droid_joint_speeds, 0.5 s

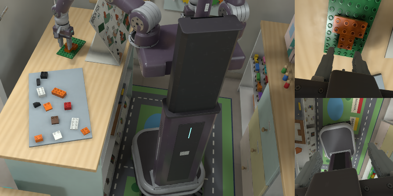R joints -14 22 32 119 0 7 15, 329 -120 958, 0 0 -100, 0 -100 0, 94. L joints 46 67 20 60 0 33 -76, 399 536 837, 0 0 -100, -50 -86 0, 39. Torso joints 808. Base. Camera -1070 445 2065, 64 -17 -75, -18 -98 6

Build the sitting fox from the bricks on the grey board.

[0.01, 0.00, 0.00, 0.00, 0.01, 0.00, -0.01, 0.00, 0.44, -0.08, 0.03, 0.07, -0.02, -0.01, -0.04, 0.45, 0.000, 0.000, 0.000, 0.000]
